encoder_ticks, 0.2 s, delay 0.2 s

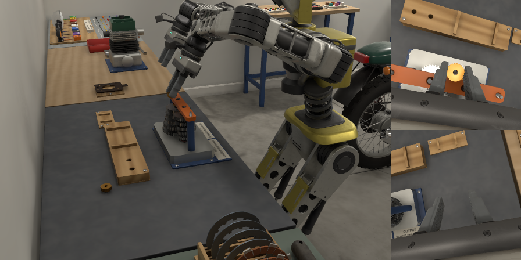R joints 96 79 -79 129 -101 82 49, 421 -303 200, 50 1 -86, 2 -100 -1, 44. L joints 117 12 -106 105 -97 77 98, 454 -8 187, 50 3 -86, 5 -100 0, 27. Torso joints 372. Base. Camera 710 1248 648, -23 -88 -42, -97 26 -1
3136,2951,1147,3513,894,2978,2607,44,3379,2184,847,3248,939,2924,3158,27,372,0,0,2048

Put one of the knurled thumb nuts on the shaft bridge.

3135,2951,1147,3514,893,2977,2607,44,3382,2009,892,3159,975,2957,3224,17,373,0,0,2048
